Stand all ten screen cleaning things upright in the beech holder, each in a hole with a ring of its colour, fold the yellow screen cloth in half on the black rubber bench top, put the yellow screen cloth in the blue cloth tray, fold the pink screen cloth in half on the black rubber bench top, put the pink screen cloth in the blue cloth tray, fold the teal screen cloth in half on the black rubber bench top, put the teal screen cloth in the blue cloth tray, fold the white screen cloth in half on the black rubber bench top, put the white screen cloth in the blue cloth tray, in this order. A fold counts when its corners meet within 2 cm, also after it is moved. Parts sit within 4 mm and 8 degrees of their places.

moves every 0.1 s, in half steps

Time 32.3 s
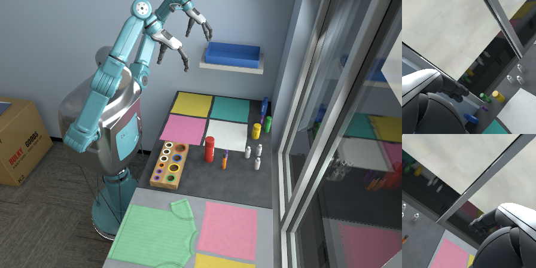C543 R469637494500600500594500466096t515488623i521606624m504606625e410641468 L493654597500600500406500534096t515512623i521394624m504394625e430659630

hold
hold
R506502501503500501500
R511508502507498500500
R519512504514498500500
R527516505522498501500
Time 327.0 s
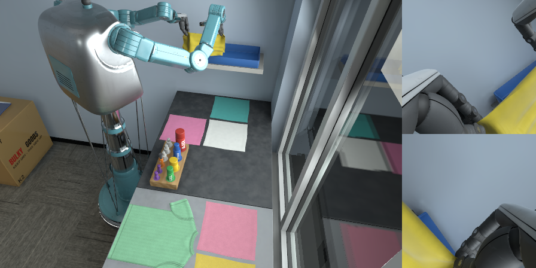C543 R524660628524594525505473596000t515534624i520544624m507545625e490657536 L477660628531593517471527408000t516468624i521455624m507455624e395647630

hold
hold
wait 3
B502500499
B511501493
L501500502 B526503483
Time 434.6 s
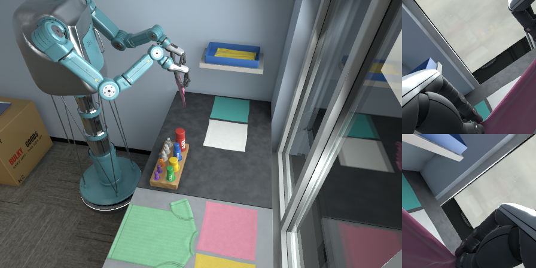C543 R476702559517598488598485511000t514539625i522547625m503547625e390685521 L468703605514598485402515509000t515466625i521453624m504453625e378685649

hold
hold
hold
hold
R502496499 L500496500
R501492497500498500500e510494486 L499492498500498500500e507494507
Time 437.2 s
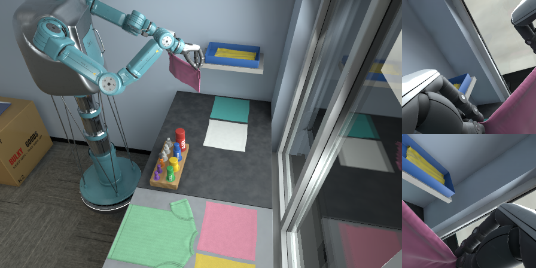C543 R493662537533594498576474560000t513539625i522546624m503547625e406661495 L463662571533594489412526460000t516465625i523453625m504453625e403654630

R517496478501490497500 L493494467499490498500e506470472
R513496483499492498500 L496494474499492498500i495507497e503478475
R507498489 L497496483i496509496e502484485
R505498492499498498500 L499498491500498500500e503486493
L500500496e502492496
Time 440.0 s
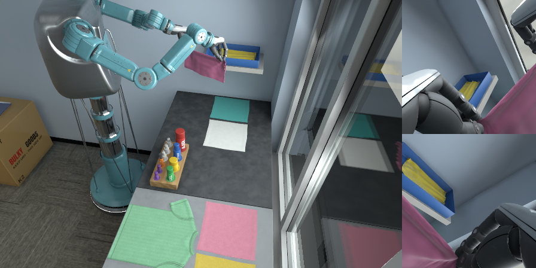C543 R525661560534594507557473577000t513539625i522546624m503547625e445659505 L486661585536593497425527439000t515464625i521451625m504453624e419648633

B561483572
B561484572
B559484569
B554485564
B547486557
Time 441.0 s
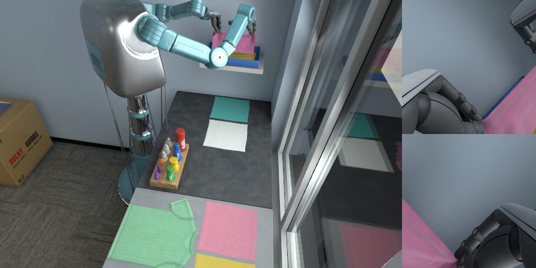C543 R567662631529594519524474593000t512539625i521545624m503548625e513659549 L522661640534593510454526415000t515464625i521451625m504453624e440648658

hold
hold
hold
hold
hold
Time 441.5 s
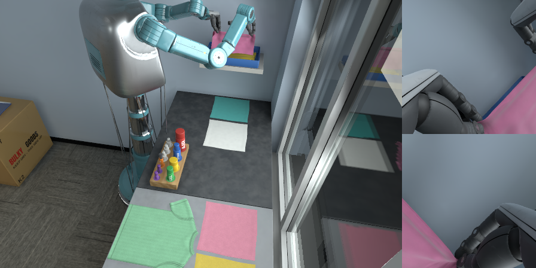C543 R566661630529594519524474593000t512539625i521545624m503548625e512659549 L521661639534593510454526415000t515464625i521451625m504453624e440648658

hold
hold
hold
hold
hold
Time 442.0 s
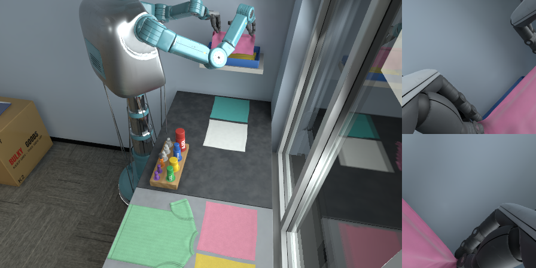C543 R566661630529594519524474593000t512539625i521545624m503548625e512659549 L521661639534593510454526415000t515464625i521451625m504453624e440648658

hold
hold
hold
hold
hold
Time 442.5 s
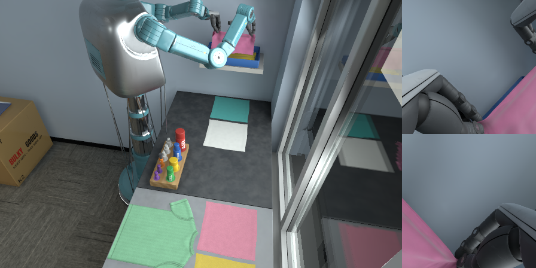C543 R566661630529594519524474593000t512539625i521545624m503548625e512659549 L521661639534593510454526415000t515464625i521451625m504453624e440648658

hold
hold
hold
hold
hold
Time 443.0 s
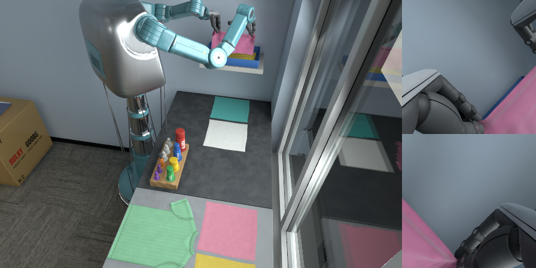C543 R566661630529594519524474593000t512539625i521545624m503548625e512659549 L521661639534593510454526415000t515464625i521451625m504453624e440648658

hold
hold
hold
hold
hold
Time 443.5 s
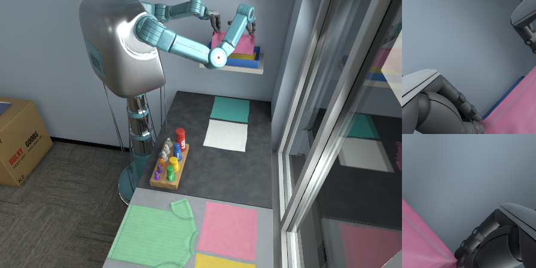C543 R566661630529594519524474593000t512539625i521545624m503548625e512659549 L521661639534593510454526415000t515464625i521451625m504453624e440648658

hold
hold
hold
hold
hold
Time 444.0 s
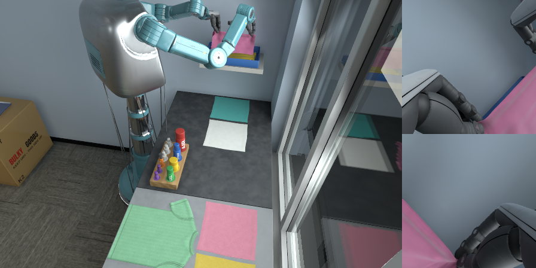C543 R566661630529594519524474593000t512539625i521545624m503548625e512659549 L521661639534593510454526415000t515464625i521451625m504453624e440648658

hold
hold
hold
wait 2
R500502500 L500502500
R499504498 L499504498e500494504
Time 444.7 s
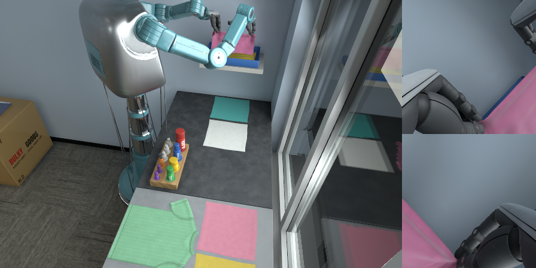C543 R566661630529594519524474593000t512539625i521545624m503548625e512659549 L521661639534593510454526415000t515464625i521451625m504453624e440648658

R501510497 L501510497e500492507
R501514494 L500514496e500492507
R500520493 L500520493e499498503
R500524493 L500522493e499500503
R500528493 L499526491e499496506
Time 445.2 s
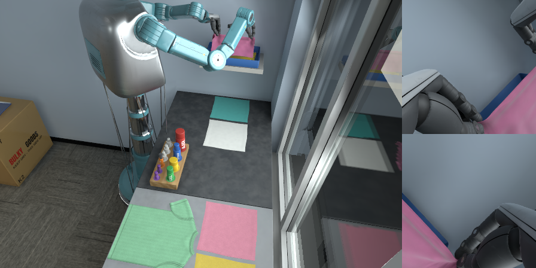C543 R566665629530594519524473593000t512539625i521545624m503548625e511661547 L521665638534593510454527415000t515464625i521451625m504453624e440647659

R499530491 L499530491e500492504
R500530493 L500530493e502490503
R500530493501502502500 L500530496e500492507
R501530497 L500530500e502490506
R502530503 L502530503e499488510
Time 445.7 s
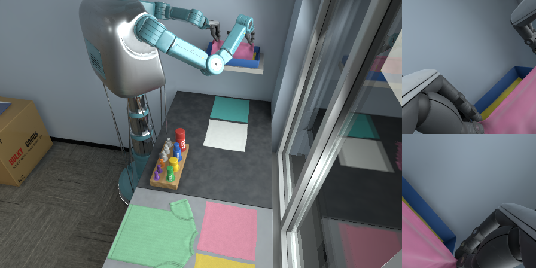C543 R566672627529594519525473593000t512539625i521545624m503548625e509665544 L521672636534593511454527415000t515464625i521451625m504453624e440644660

R503530508 L503530508500500500500e499490510
R503530512 L502528511e496498509
R503526517502498499500 L502524515502500499500
R503524519 L503524519
R504522521502500499500 L505522523503500501500
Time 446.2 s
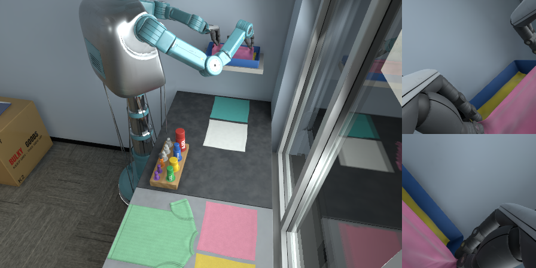C543 R567680630529594520525473593000t512539625i521545624m503548625e507667546 L522680639535593511454528416000t515464625i521451625m504453624e439644662

R505520523503500498500 L505520523503500501500
R504518526 L505518523503500501500
R506518525502500499500 L506518525504500502500
R506516525502500499500 L505516527504498502500
R506518525503500498500 L504518526504498500500
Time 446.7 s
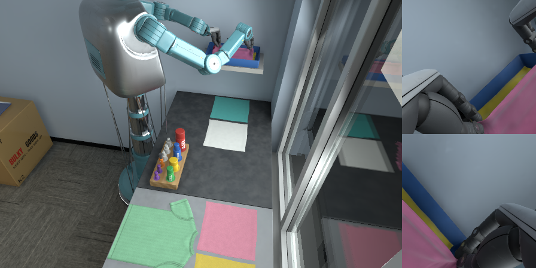C543 R568685637530593522524471592000t512539625i521545624m503548625e506668551 L523685646533593514454529416000t515464625i521451625m504453624e438646664

R506518525 L506518525504500500500
R504518526503498498500 L506518525504500500500
R506518525503498498500 L505518523504500500500
R506520525 L505520523
R505520523503500498500 L503520524504498500500
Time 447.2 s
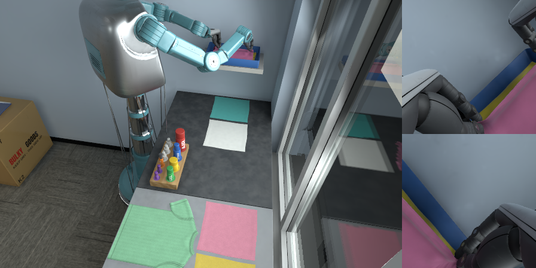C543 R569690644531592524523468592000t512539625i521545624m503548625e505667556 L524690652534592518454533417000t515464625i521451625m504453624e437648665

R505518523 L503520524506498501500
R505520523504498500500 L505520523
R506518525506498498500 L506518525504500500500
R504520526 L504518526506500498500
R505518523503500498500 L505518523506500498500
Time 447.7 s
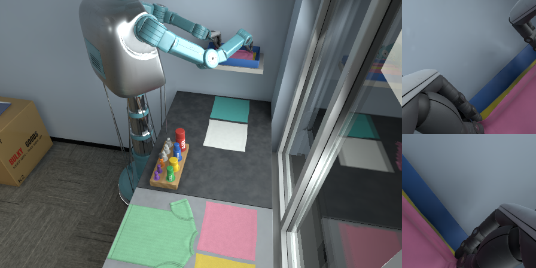C543 R571695650531591528522464591000t512539625i521545624m503548625e504666562 L525695659533592522455536419000t515464625i521451625m504453624e436650666

R505516523505500497500 L505518523506498501500
R506516520 L506516520506498501500
R503514517503498498500 L503512517504500500500
R501510513 L501510513
R502506511 L502506511502500499500
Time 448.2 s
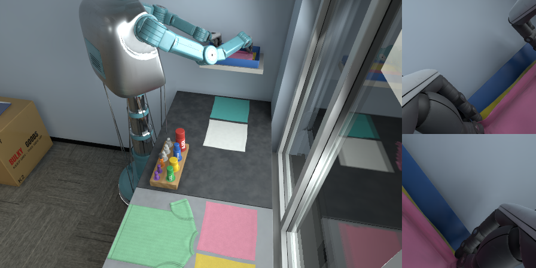C543 R571699655533589531521461590000t512539625i521545624m503548625e503664567 L526699664533591526455539420000t515464625i521451625m504453624e435651665

R502504506502500499500 L502504506
hold
hold
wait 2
Rt506530487
Rt505522491i498492496m501496497 Lt501490497i500505498m500499500
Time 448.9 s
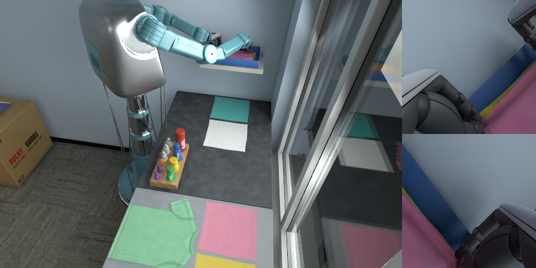C543 R572700656533589532521460589000t512539625i521545624m503548625e503664568 L527700665533591527455540420000t515464625i521451625m504453624e435652665

R500498500t504506497i500508501m501507499 L500498500t501498499i501492502m500491501
Rt503494499i500516501m501511499 Lt500504499i500488500m500489500
Rt504491500i501516501m501512500 Lt500505500i500486501m500488500
Rt504489501i501514500m501511501 Li500487500m500491500
Rt501494501i500506501m500506501 Li500496500
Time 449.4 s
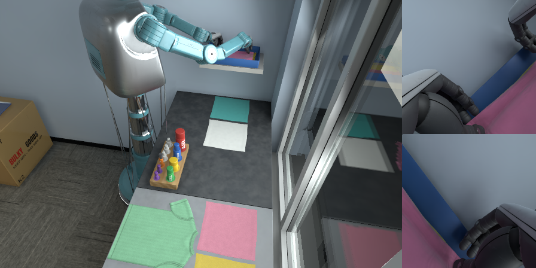C543 R572699656533589532521460589017t515531624i521563625m504562625e503663568 L527699665533591527455540420015t515468624i521436626m504439625e435652665

Rt500499500i500501500m500502500
Rm500499500
R500500500
Ri500499500 L499498498
R499498498
hold
R501498497 L502498499
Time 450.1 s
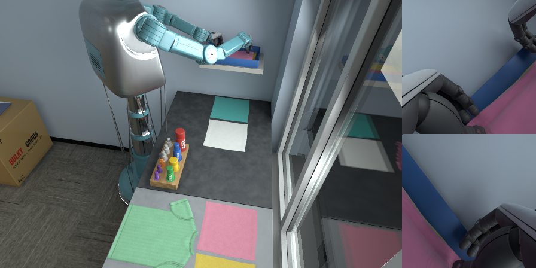C543 R572699656533589532521460589016t515531624i521562625m504562625e503664567 L526699665533591527455540420016t515469625i521437626m504437625e435652665

hold
R500498500 L501498497
R500498500 L499498498
R500496500 L499496498
R499494498 L500494500
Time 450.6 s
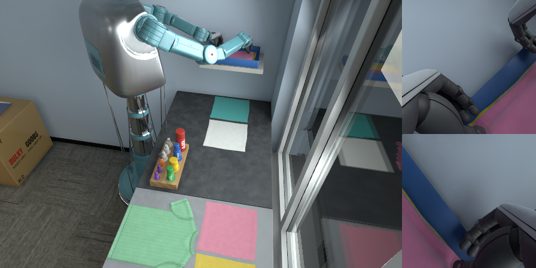C543 R572699655533589532521460589016t515531624i521562625m504562625e503664567 L526698664533591527455540420016t515469625i521437626m504437625e435651665

R499490498 L499490498
R500486496 L500484496
R498478494 L498478494
R497474492 L497474492
R499472487498500501500 L495472489
